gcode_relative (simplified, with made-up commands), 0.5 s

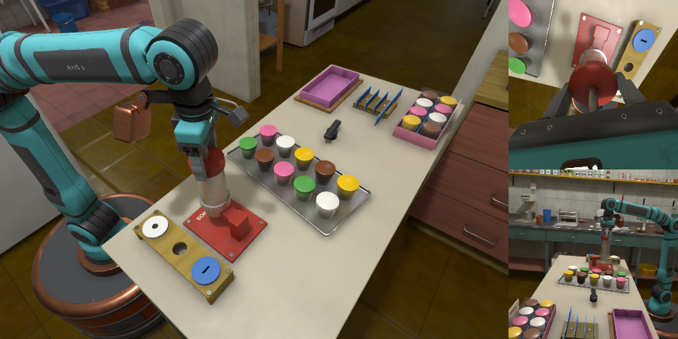R 620 48 224, 0 0 -100, 26 -97 0, 73. Base. Camera 898 -290 642, -31 61 -73, 91 41 -4

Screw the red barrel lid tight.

G91 G1 X0.0 Y0.4 Z0.3 A0.2 B0.1 C58.1 S85.1
